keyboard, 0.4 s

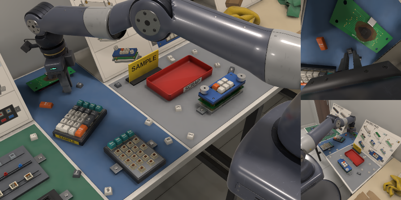R -246 657 811, 13 99 1, -5 0 100, 15. Base. Camera 1477, 0 66 75, 100 0 0

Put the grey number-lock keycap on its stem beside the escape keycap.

> d3 r22 s4 q2 x4
